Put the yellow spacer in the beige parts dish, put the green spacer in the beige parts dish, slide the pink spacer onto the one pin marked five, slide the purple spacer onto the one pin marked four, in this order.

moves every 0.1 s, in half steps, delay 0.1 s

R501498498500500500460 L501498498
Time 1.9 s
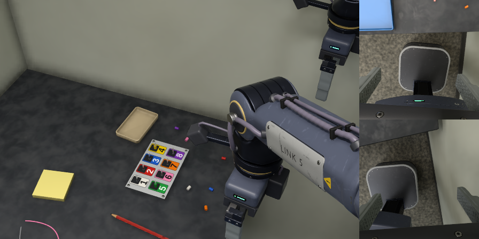C545 R573659434500600500547500588110e642576406 L525663358500600500547500588110e553575291

R488506500502500501460
R468516506502500504460
R440530512505500508460
R418540516505500510460 L501500498
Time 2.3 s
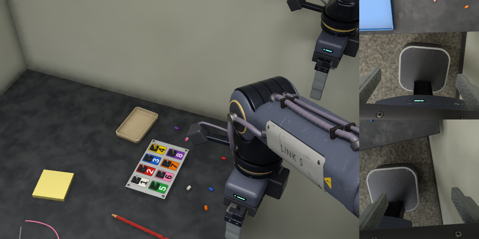C545 R569661435499600501547500588086e640576408 L525663358500600500547500588110e553575291

R407546516507500512460
R401548517506500513460
R404548517506500513468
R403550518507500514500
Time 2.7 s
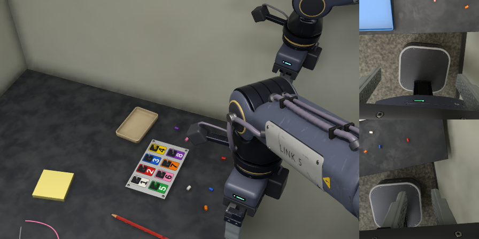C545 R550671439491599505547500588028e625578417 L525663358500600500547500588110e553575291

R403550518509500513500
R404550519507500514500
R404550519507500514500
R407550519506500513500
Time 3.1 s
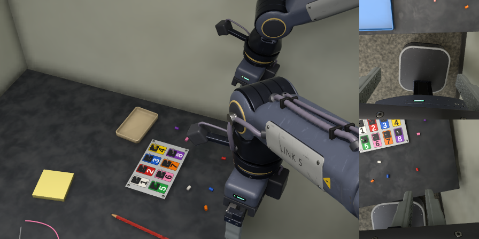C545 R527683444481598510548500588018e604586425 L525663358500600500547500588110e553575291

R405550518507500512500
R405552518509500513500
R405552518507500514500
R405554518507500514500
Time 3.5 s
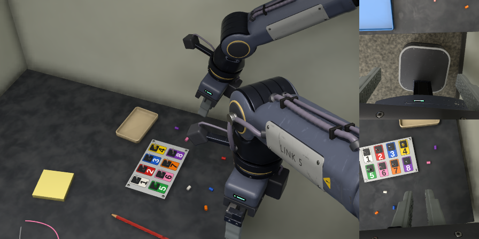C545 R508694447474595514547500588018e588595428 L525663358500600500547500588110e553575291

R407556519507500514500
R410558518507500512500
R415564517507500512500
R423570517507500514500
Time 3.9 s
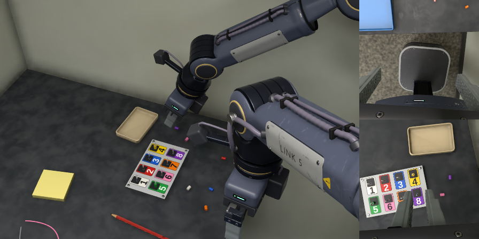C545 R489707451466592518547500588018e573608428 L525663358500600500547500588110e553575291

R443568511507500512500
R470558507505500510500
R489542502
R499522502
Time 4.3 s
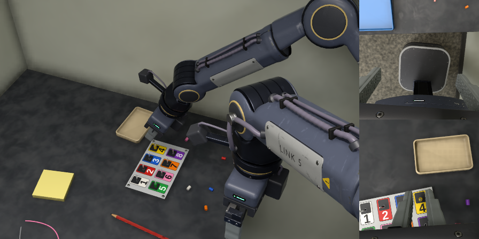C545 R481719453461589521547500588018e565618428 L525663358500600500547500588110e553575291

R500508500
hold
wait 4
R504496498
hold
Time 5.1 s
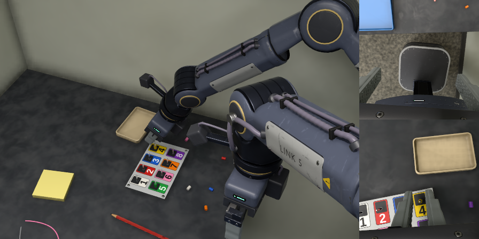C545 R481721453460589521547500588018e564619428 L525663358500600500547500588110e553575291

hold
hold
R503510499
R503524499502500501500
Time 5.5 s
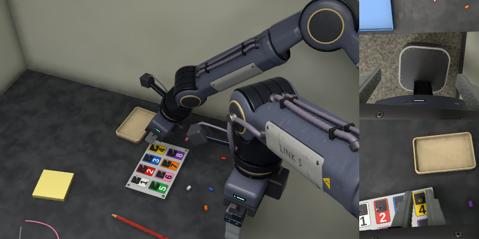C545 R481721453460589521547500588018e564619428 L525663358500600500547500588110e553575291

R503532499
R501530498
R502520501
R503512499
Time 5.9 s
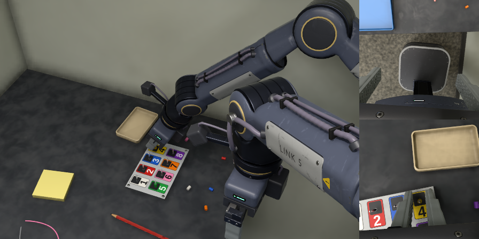C545 R481727453460589522547500588018e562623427 L525663358500600500547500588110e553575291

hold
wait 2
R501498498500500500496
hold
hold
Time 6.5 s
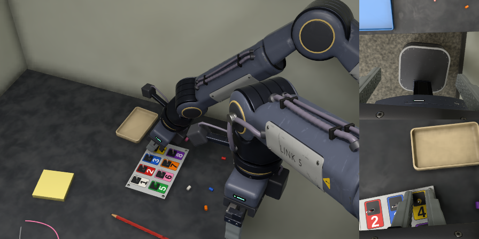C545 R481728453460589522547500588018e562623427 L525663358500600500547500588110e553575291

R503498499500500500496
hold
R501498498500500500497
hold
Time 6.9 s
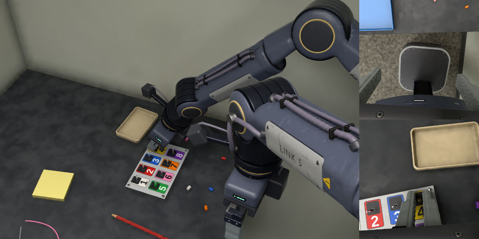C545 R481728453460589522547500588007e562623427 L525663358500600500547500588110e553575291

R500498500500500500497
hold
hold
R502492501
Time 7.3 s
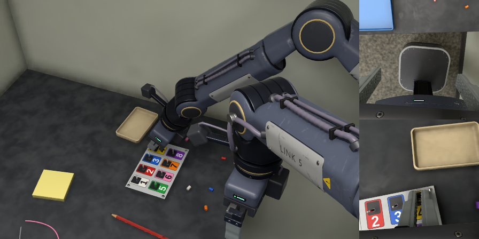C545 R481728453460589522547500588006e562623427 L525663358500600500547500588110e553575291

R502484501
R502476501e510490506
R502470501e512488508
R500468500
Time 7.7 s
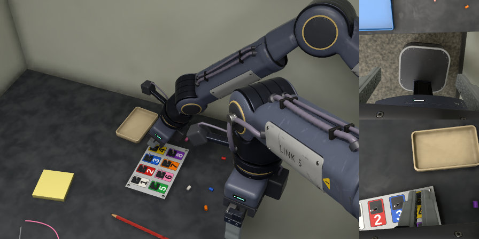C545 R481725453460589521547500588006e563622427 L525663358500600500547500588110e553575291

R501466503
R493470515
R485476531
R473490557
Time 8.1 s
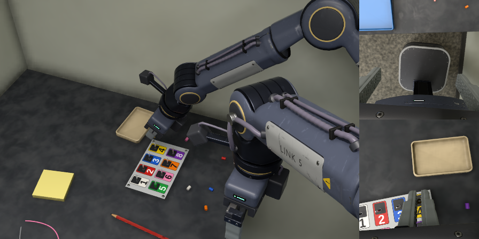C545 R480718456460589522547500588006e566620430 L525663358500600500547500588110e553575291

R466500576
R462512582
R462518578
R474528555
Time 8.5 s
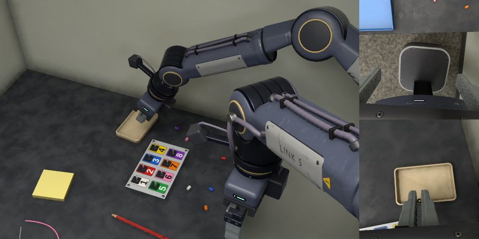C545 R472720472460589521547500588006e563636435 L525663358500600500547500588110e553575291

R486530529
R496518509
hold
hold
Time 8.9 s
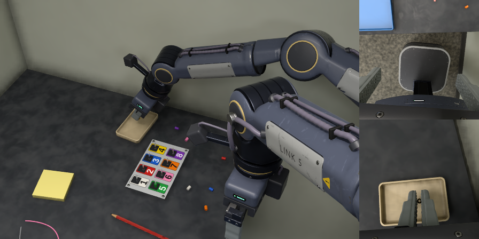C545 R470725476460589521547500588006e561644436 L525663358500600500547500588110e553575291

R501498498
hold
R501506498
R499518497
R500524496502500501500
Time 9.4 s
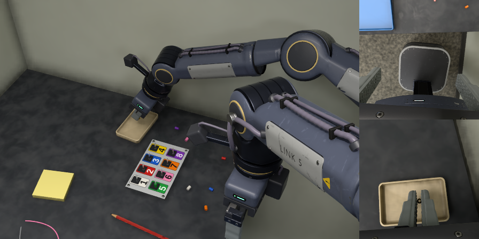C545 R470725476460589522547500588006e561644435 L525663358500600500547500588110e553575291

R502518497
R503506499500500500507
R503502499
hold
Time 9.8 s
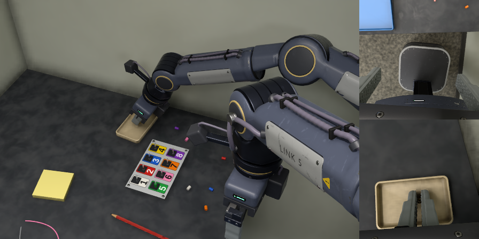C545 R470729476460589522547500588006e561647435 L525663358500600500547500588110e553575291

hold
hold
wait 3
R501478498
R503460495502500501505
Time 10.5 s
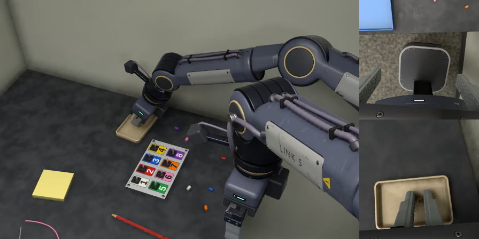C545 R470729476460589522547500588013e561646435 L525663358500600500547500588110e553575291

R507448478
R513456454500500500500
R517464425
R524474404
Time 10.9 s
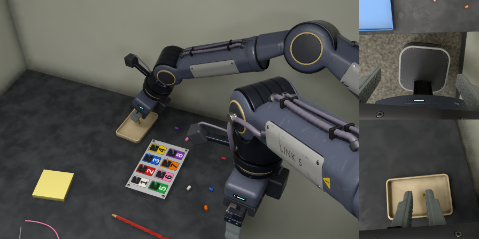C545 R471720470460589522548500588018e563632433 L525663358500600500547500588110e553575291

R529482392
R529486392498500499500
R529490392
R528492390e495448442
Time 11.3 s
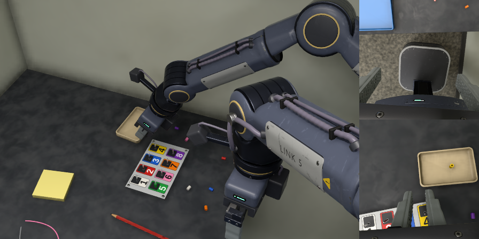C545 R476717452459589522547500588018e563620426 L525663358500600500547500588110e553575291

R528498394
R525504397
R519514422
R511522453
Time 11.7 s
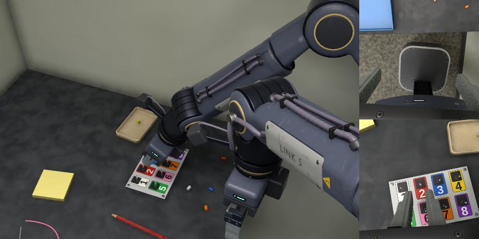C545 R482717428460589522547500588018e560609409 L525663358500600500547500588110e553575291

R507524478
R504516493
hold
hold
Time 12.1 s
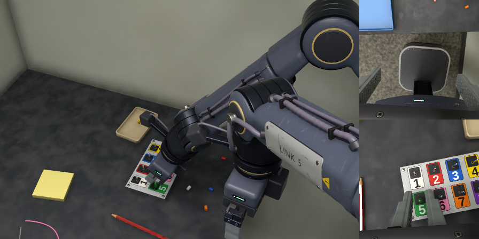C545 R482721423460589522548500588018e558610406 L525663358500600500547500588110e553575291

hold
R503510499
R503522499
R503530499
R501528498
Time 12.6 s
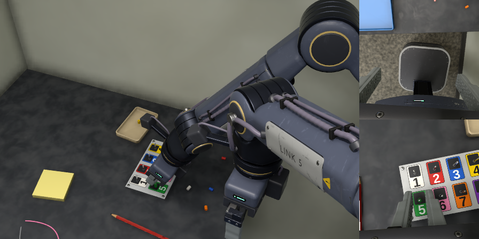C545 R483723423460589522547500588018e558612406 L525663358500600500547500588110e553575291

R501520498
R501512498
hold
hold
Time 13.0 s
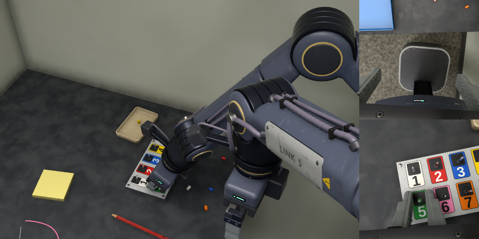C545 R482728423460589522547500588018e555615405 L525663358500600500547500588110e553575291

R502498501500500500496
hold
hold
hold
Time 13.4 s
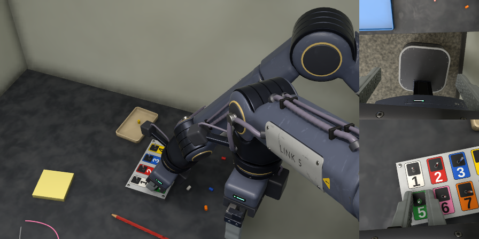C545 R482728424460589522547500588017e555615405 L525663358500600500547500588110e553575291

hold
R503498499500500500496
hold
R503498499500500500497
